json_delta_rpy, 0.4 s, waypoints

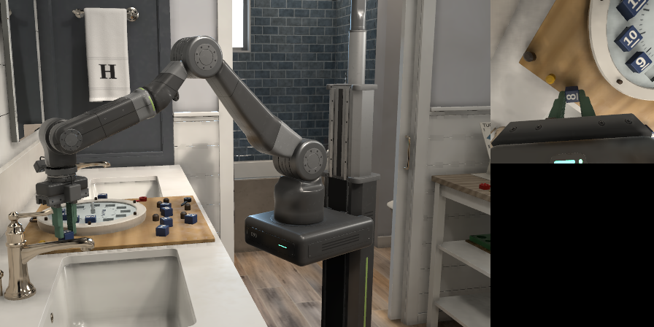R 708 -96 951, 0 0 -100, -94 -35 0, 25. Base. Camera 1070 1091 1315, -59 -79 -17, -80 60 0

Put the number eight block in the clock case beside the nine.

{"arm": {"position": {"x": -50.6, "y": -30.7, "z": 38.2}, "rotation": {"roll": 0.0, "pitch": 0.0, "yaw": -16.5}, "grip": 0.01}, "base": {"forward": -0.1, "left": 0.0, "turn_left": 0.0}}
